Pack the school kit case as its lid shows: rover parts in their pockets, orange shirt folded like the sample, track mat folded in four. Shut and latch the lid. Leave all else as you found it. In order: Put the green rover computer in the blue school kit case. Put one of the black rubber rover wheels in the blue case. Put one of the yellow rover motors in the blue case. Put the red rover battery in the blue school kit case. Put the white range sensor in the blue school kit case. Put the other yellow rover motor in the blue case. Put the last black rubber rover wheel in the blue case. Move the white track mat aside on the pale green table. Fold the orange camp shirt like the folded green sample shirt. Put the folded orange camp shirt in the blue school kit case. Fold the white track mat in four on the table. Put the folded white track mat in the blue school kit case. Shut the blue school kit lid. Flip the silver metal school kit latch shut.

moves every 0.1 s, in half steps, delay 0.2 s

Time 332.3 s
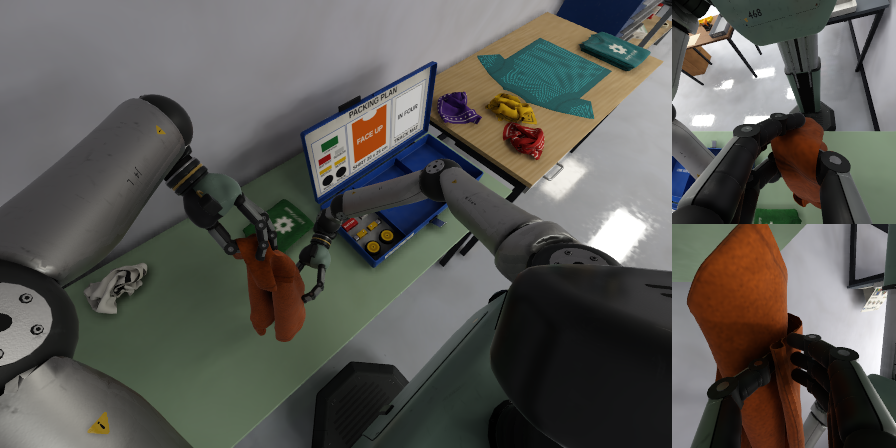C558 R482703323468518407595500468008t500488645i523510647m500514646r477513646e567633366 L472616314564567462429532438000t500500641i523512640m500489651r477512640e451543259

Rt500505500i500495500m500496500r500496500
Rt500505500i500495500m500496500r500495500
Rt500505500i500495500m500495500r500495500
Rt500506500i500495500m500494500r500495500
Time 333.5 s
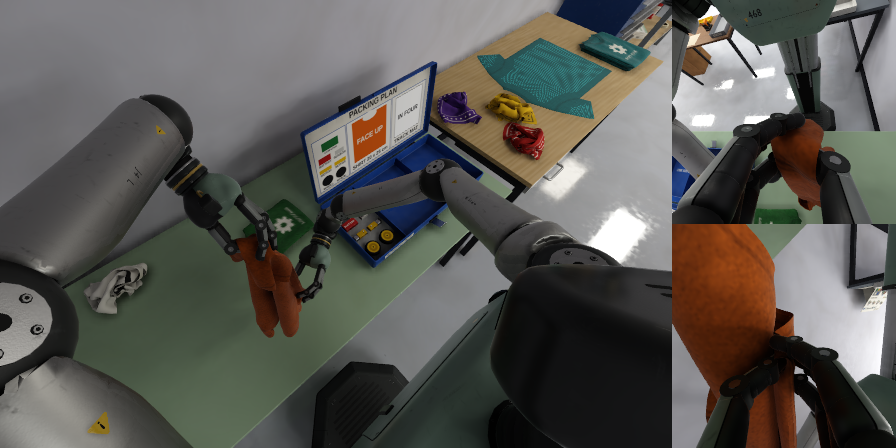C558 R482703323468518407595500468000t500496646i523492643m500513649r477497644e567633366 L472616314564567462429532438000t500500641i523512640m500489651r477512640e451543259

Rr500497499
Rt500523485
Ri500501500
hold
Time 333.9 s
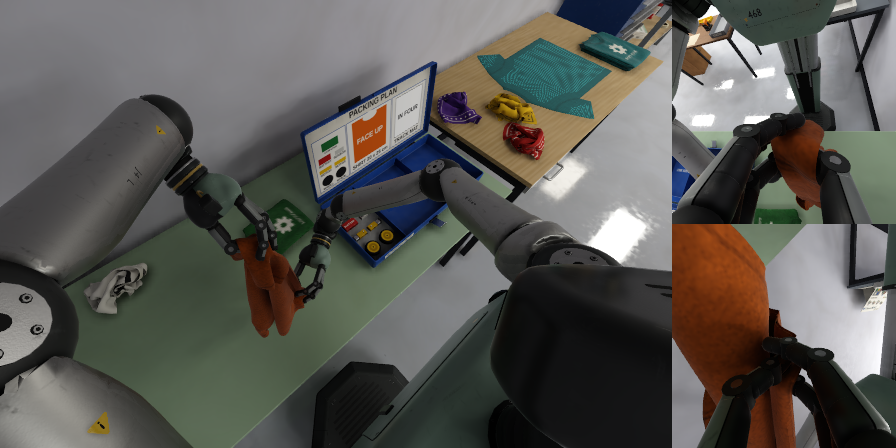C558 R482703323468518407595500468000t500499644i523487640m500516649r477494642e567633366 L472616314564567462429532438000t500500641i523512640m500489651r477512640e451543259

hold
hold
hold
hold
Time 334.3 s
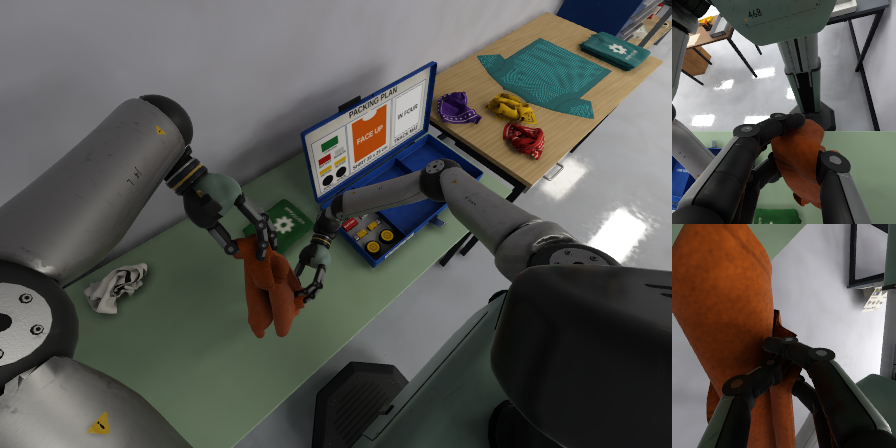C558 R482703323468518407595500468000t500499644i523488640m500516649r477494642e567633366 L472616314564567462429532438000t500500641i523512640m500489651r477512640e451543259

hold
hold
hold
hold
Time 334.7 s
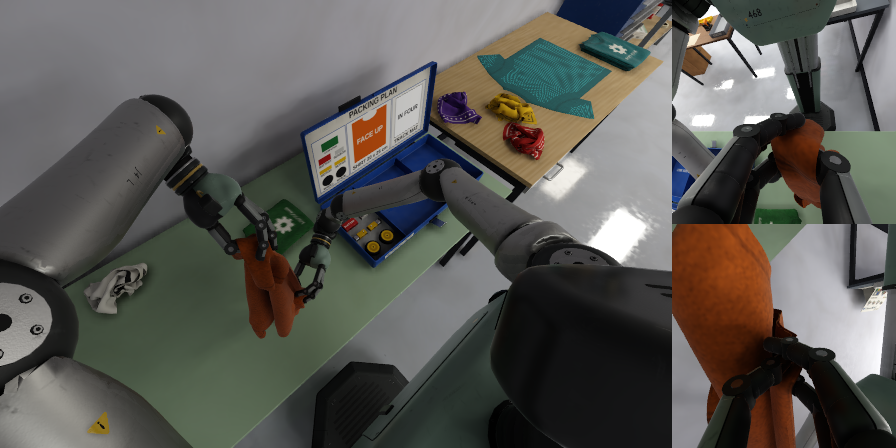C558 R482703323468518407595500468000t500499644i523488640m500516649r477494642e567633366 L472616314564567462429532438000t500500641i523512640m500489651r477512640e451543259

hold
hold
hold
hold
hold
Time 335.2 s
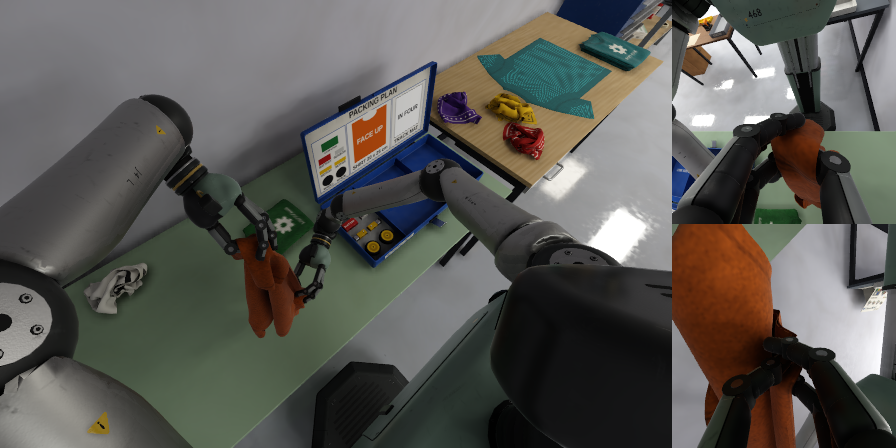C558 R482703323468518407595500468000t500499644i523488640m500516649r477494642e567633366 L472616314564567462429532438000t500500641i523512640m500489651r477512640e451543259

hold
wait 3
R509494504506504499500 L497502490502492501500
R522490511511506496500 L491506486500486503500
R525488514514508495500 L488506483500482503500
